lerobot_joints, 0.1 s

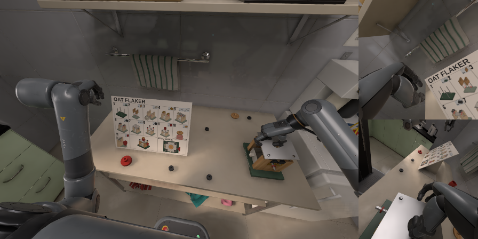R joints 18 57 -7 102 90 -95 -58, 496 -337 152, -7 -12 -99, 10 99 -13, 25, tips 18 18 107, 26 75 110, 6 45 63, -14 43 57. L joints 9 20 22 136 14 -93 8, 496 422 318, 33 10 -94, -91 -24 -34, 14, tips 16 -31 123, 25 -62 124, 6 -62 124, -13 -40 66. Torso joints 695. Base. Camera 126 13 650, 68 11 -73, 16 -99 0
{"right_j1.pos": 17.8, "right_j2.pos": 57.5, "right_j3.pos": -7.4, "right_j4.pos": 102.0, "right_j5.pos": 89.6, "right_j6.pos": -94.8, "right_j7.pos": -57.6, "right_grip.pos": 26, "right_thumb_x.pos": 17.9, "right_thumb_y.pos": 17.9, "right_thumb_z.pos": 107.5, "right_index_x.pos": 26.5, "right_index_y.pos": 74.9, "right_index_z.pos": 110.4, "right_middle_x.pos": 5.6, "right_middle_y.pos": 44.7, "right_middle_z.pos": 63.0, "right_ring_x.pos": -13.6, "right_ring_y.pos": 43.0, "right_ring_z.pos": 56.7, "left_j1.pos": 9.3, "left_j2.pos": 19.8, "left_j3.pos": 22.0, "left_j4.pos": 135.9, "left_j5.pos": 14.2, "left_j6.pos": -93.1, "left_j7.pos": 8.5, "left_grip.pos": 15, "left_thumb_x.pos": 16.2, "left_thumb_y.pos": -31.4, "left_thumb_z.pos": 123.4, "left_index_x.pos": 24.9, "left_index_y.pos": -62.1, "left_index_z.pos": 124.3, "left_middle_x.pos": 5.6, "left_middle_y.pos": -62.0, "left_middle_z.pos": 123.9, "left_ring_x.pos": -13.1, "left_ring_y.pos": -40.0, "left_ring_z.pos": 66.2, "t1.pos": 694.9, "forward.pos": 0.0, "left.pos": 0.0, "turn_left.pos": 0.0}

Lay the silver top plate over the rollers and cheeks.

{"right_j1.pos": 17.8, "right_j2.pos": 56.8, "right_j3.pos": -8.1, "right_j4.pos": 101.0, "right_j5.pos": 89.4, "right_j6.pos": -94.3, "right_j7.pos": -58.0, "right_grip.pos": 11, "right_thumb_x.pos": 19.9, "right_thumb_y.pos": 42.9, "right_thumb_z.pos": 99.4, "right_index_x.pos": 24.5, "right_index_y.pos": 50.9, "right_index_z.pos": 97.3, "right_middle_x.pos": 5.6, "right_middle_y.pos": 44.7, "right_middle_z.pos": 62.9, "right_ring_x.pos": -13.4, "right_ring_y.pos": 42.6, "right_ring_z.pos": 56.6, "left_j1.pos": 9.6, "left_j2.pos": 20.0, "left_j3.pos": 21.7, "left_j4.pos": 135.5, "left_j5.pos": 14.0, "left_j6.pos": -93.1, "left_j7.pos": 8.6, "left_grip.pos": 15, "left_thumb_x.pos": 16.3, "left_thumb_y.pos": -30.6, "left_thumb_z.pos": 123.5, "left_index_x.pos": 25.2, "left_index_y.pos": -62.1, "left_index_z.pos": 124.3, "left_middle_x.pos": 5.6, "left_middle_y.pos": -61.5, "left_middle_z.pos": 123.9, "left_ring_x.pos": -13.2, "left_ring_y.pos": -39.9, "left_ring_z.pos": 66.0, "t1.pos": 694.3, "forward.pos": 0.0, "left.pos": 0.0, "turn_left.pos": 0.0}
